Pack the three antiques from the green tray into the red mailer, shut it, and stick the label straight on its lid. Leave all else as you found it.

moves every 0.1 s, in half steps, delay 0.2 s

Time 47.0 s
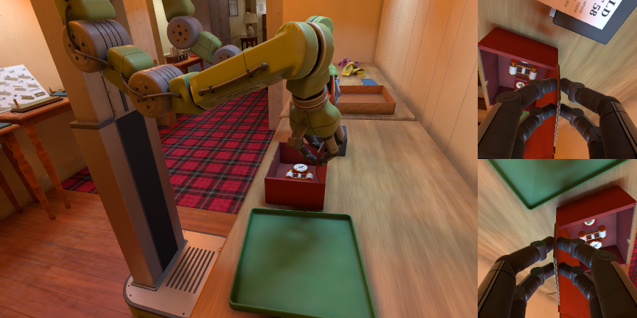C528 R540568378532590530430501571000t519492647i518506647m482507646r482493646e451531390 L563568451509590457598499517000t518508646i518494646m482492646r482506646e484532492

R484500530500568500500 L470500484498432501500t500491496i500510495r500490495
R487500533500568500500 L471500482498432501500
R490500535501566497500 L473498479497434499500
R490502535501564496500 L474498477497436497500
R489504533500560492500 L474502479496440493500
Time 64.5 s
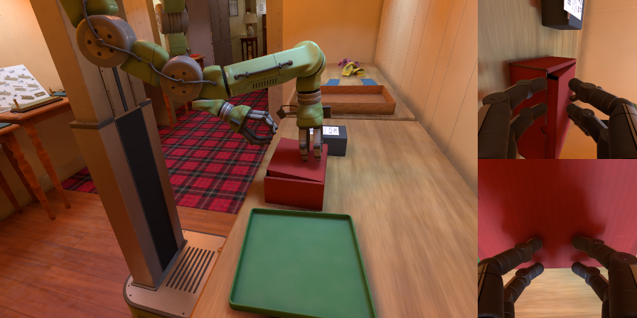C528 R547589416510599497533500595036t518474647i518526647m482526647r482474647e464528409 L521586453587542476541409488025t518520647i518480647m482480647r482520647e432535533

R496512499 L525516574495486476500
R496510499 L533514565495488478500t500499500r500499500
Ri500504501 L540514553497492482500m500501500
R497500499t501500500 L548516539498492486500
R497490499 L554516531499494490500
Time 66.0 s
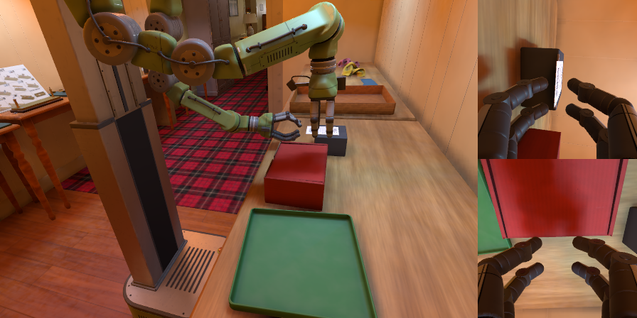C528 R553568414506600498533500595037t519474647i518527647m482526647r482474647e473518409 L548595480598514489514401499023t518519646i518481647m482481647r482519646e425543506

hold
R497500499 L508500500502498499500
L516502497
L524504497
L530506497
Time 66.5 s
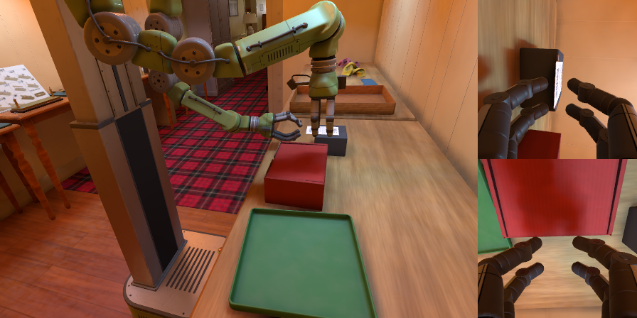C528 R553568414506600498533500595037t519474647i518527647m482526647r482474647e473518409 L550595480599514490514401499023t518519646i518481647m482481647r482519646e426543506

L530504497
L529502497
L522502497
L514502498
hold
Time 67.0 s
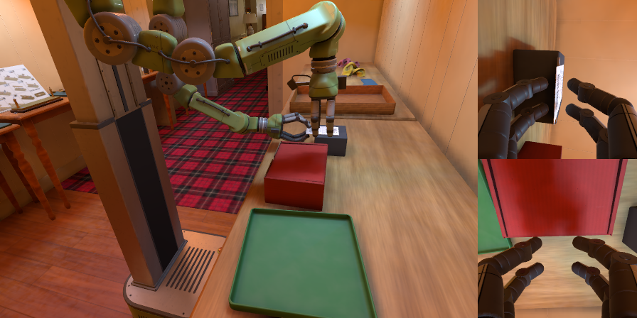C528 R553568414506600498533500595037t519474647i518527647m482526647r482474647e473518409 L558596479599514490514401499023t518519646i518481647m482481647r482519646e434546503

L500500500
hold
L498498501
hold
Lt500498500i500503500m500503500r500498500
Lt500495500i500506500m500505500r500496500
Lm500505500r500496500
Lt500495500i500506500m500505500r500496500
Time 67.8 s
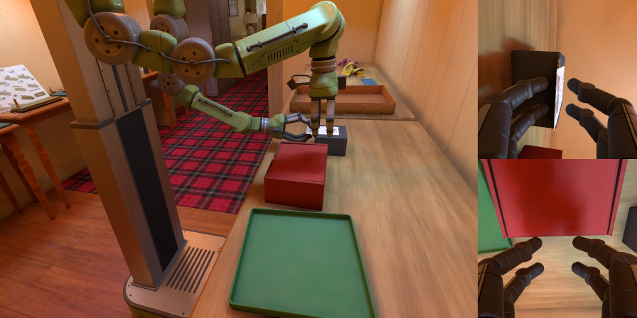C528 R553568414506600498533500595037t519474647i518527647m482526647r482474647e473518409 L559596479599514490514401499020t518518646i518482647m482482647r482518646e435546503

Lt500495500i500506500m500505500r500496500
Lt500495500i500506500m500505500r500496500
Lt500495500i500506500m500505500r500495500
Lt500495500i500506500m500505500r500495500
Lt500495500m500505500r500495500
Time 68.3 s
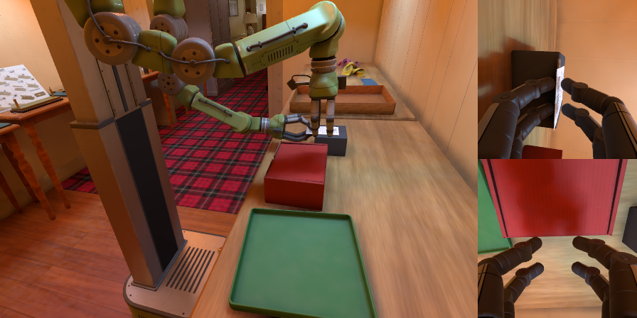C528 R553568414506600498533500595037t519474647i518527647m482526647r482474647e473518409 L559596479599514490514401499003t518510646i518491647m482490647r482512646e435546503

Lt500501500m500504500r500495500
Lt500498499i500504498m500502499r500499499
Lt500495498i500509496m500506497r500495498
Lt500493497m500507496r500494497
hold
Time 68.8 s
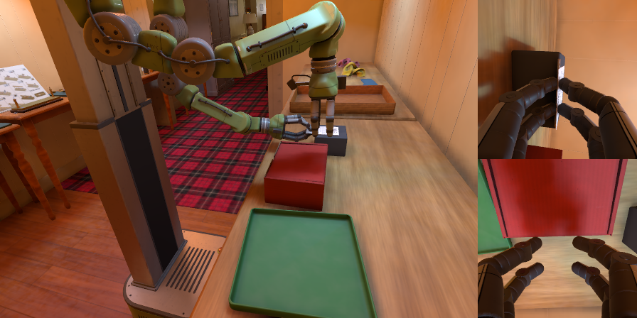C528 R553568414506600498533500595037t519474647i518527647m482526647r482474647e473518409 L559596479599514490514401499000t518508647i518494647m482494647r482508647e435546503

hold
L496494499t500495498m500506498
L492484500
R496500499 L488464502
L484442501
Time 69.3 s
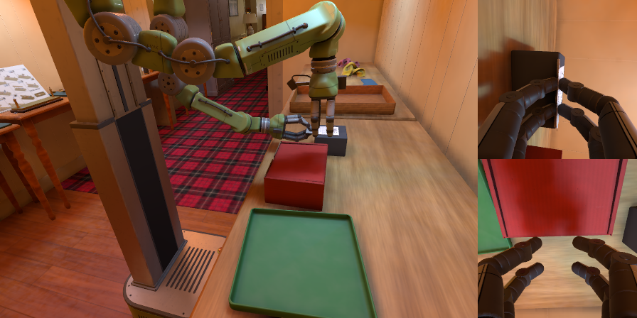C528 R553568414506600498533500595037t519474647i518527647m482526647r482474647e473518409 L559596479599514490514401498000t518507647i518494647m482494647r482507646e434546503

R495498497 L480426490
L475420472502500499500
L466438439503500501500
L458468406502502506500
L455490388503502510500
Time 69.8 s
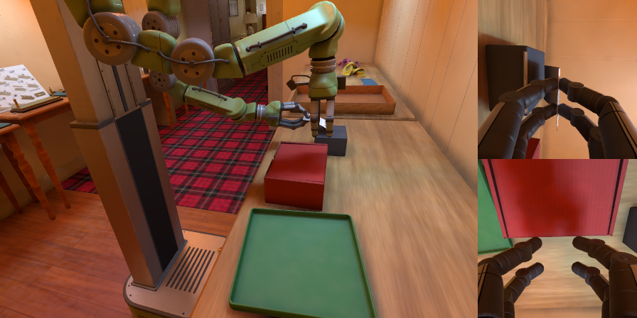C528 R552568414506600498533500595037t519474647i518527647m482526647r482474647e472518409 L555581477599514490514401498000t518507647i518495647m482495647r482507646e426542507

L453496385503502510500
L451496383503504510500
L451494383503504510500
L451494383503502510500
L451492385502502508500
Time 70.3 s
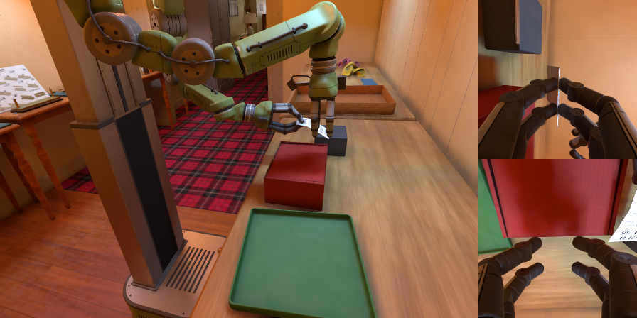C528 R553569414506600498533500595037t519474647i518527647m482526647r482474647e472518409 L542576446597522489522403495000t518507647i518495647m482495647r482507646e441541513

L460494406502502506500
L472494429502502506500
L486496461
hold
hold
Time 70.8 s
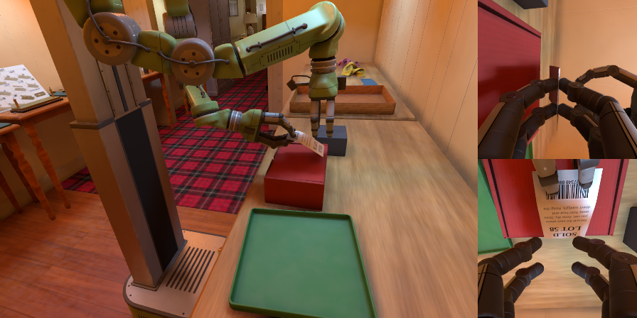C528 R552569413506600498533500595037t519474647i518527647m482526647r482474647e472518409 L531575421595529488528404493000t518507647i518495647m482495647r482507646e450542501

hold
hold
hold
R500514500 L498510501501502504500
R503532501499498498500 L497522503503502510500
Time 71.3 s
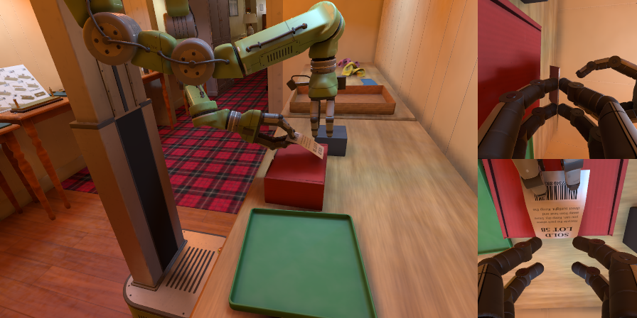C528 R552569414506600498533500595037t519474647i518527647m482526647r482474647e472518409 L531576421595529488528404493000t518507647i518495647m482495647r482507646e450542501

R501544502 L491526505504500513500
R498548501 L487524504504500513500
R498552501 L485524505506500513500
R498552501 L487520504506500513500
R497546499 L492516502503500510500
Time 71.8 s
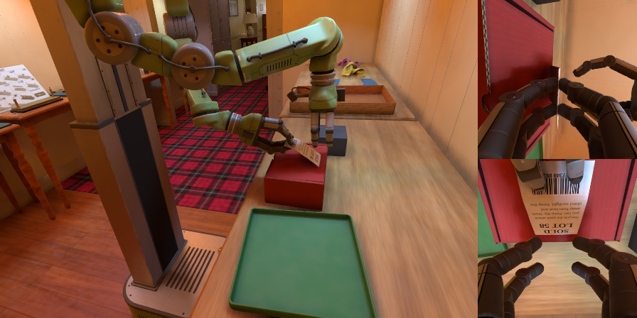C528 R553577414507600498532500595037t519474647i518527647m482526647r482474647e472521409 L530581421592537488536407490000t518507647i518495647m482495647r482507646e450542501

R497538499 L496512501502500506500
R498528501
R498522501 L498502501
R496514501
R496512499
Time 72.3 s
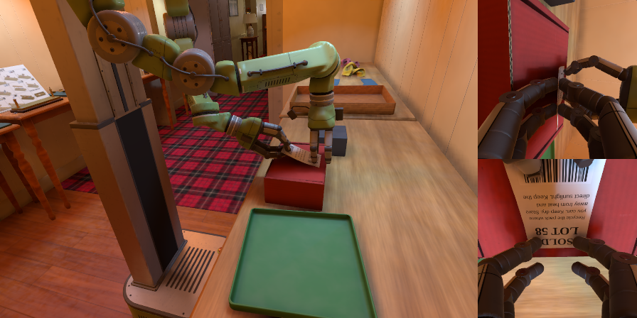C528 R553590414507600498532500595036t519474647i518526647m482526647r482474647e472524409 L528585422589544489543411487000t518507647i518495647m482495647r482507646e450542501

hold
Rt499499500
Ri500501501
hold
Rt499499501 Lt500496499i500505498m500505498r500496499
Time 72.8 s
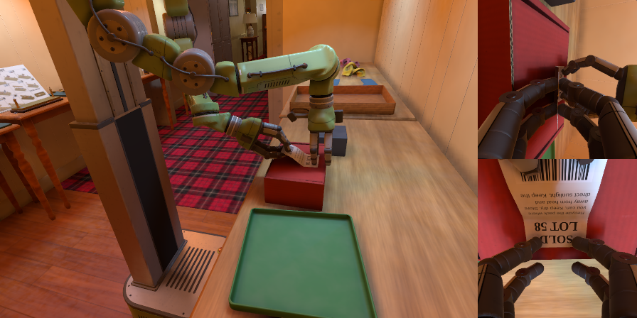C528 R553590414507600498532500595035t519474646i518525646m482526647r482474647e472524409 L528586422589544489543411487000t518507647i518495647m482494647r482507646e450542501

Lt500499499i500502499m500502499r500499499
Ri500502502 Lt500501500i500499500m500499500r500501500
Lt500501500m500499500r500501500
Lt500502500i500498500m500498500r500502500
Lt500503500i500497500m500497500r500503500
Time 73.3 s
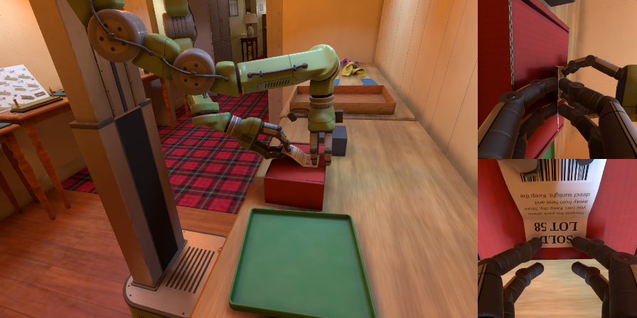C528 R553590414507600498532500595035t518474646i518525646m482526647r482474647e472524409 L528585422589544489543410487000t518508647i518494647m482493647r482508646e450542501

Rt500499501i500503502 Lt500506500i500492500m500493500r500506500
Lt500504500i500491499r500504500
Li500491499
Ri500504502
Ri500504501
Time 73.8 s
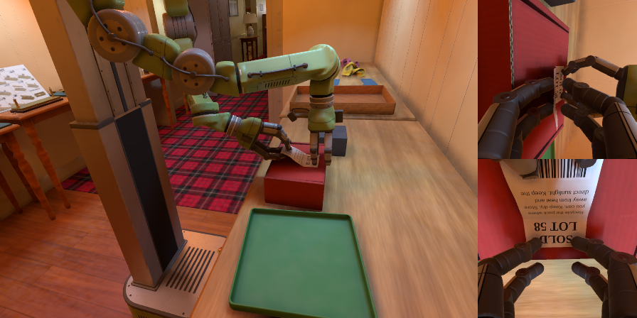C528 R553590414507600498532500595035t518474647i518525647m482526647r482474647e472524408 L528585422589544489543410487012t518514647i518486647m482487647r482513646e450542501

Li500499500
Li500501500
Ri500504502
Li500502500
Ri500505502 Li500502500
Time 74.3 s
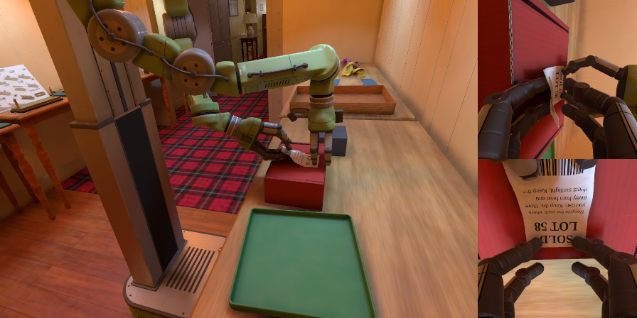C528 R553590414507600498532500595035t518475647i518525646m482526647r482474647e472524408 L528585422589544489543410487015t518514647i518483646m482485647r482514646e450542501

Rt500498500i500505501 L498500501i500503500
L496500501
L494500502
R496512499 L494500502i500502500
Rt500498501i500506502 L494498502i500503499
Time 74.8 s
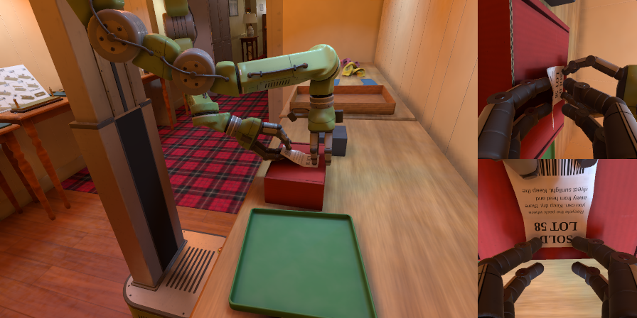C528 R553590414507600498532500595035t518474646i518525646m482526647r482474647e472524408 L528586422589544489543410487013t518514647i518485647m482486647r482514646e450542501

L492498502
L492500502
L491500505
Rt500497501 L492500507i500504498
L490500507
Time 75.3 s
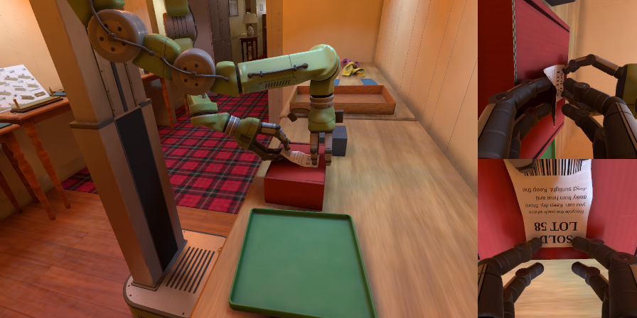C528 R553590414507600498532500595035t518474646i518525646m482526647r482474647e472524408 L527586422589544489543410488013t518514647i518485648m482486647r482514646e450542501

L485498507
Ri500507503 L482498508i500503498
Rt500497502 L481498506i500499500
L482500508
Ri500508502 L489500504
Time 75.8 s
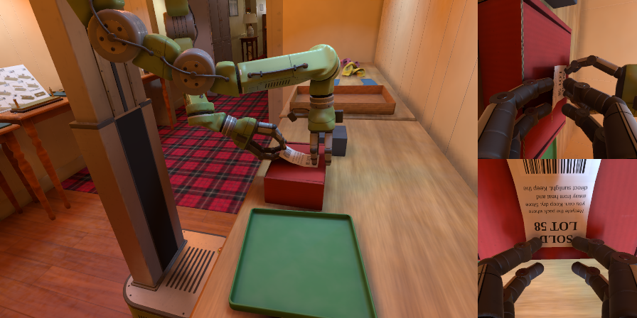C528 R553590414507600498532500595035t518474646i518525646m482526647r482474647e472524408 L523585424589544489543410488010t518514647i518488646m482486647r482514646e449542504

Rt500497501
L500500500
hold
hold
Ri500508502
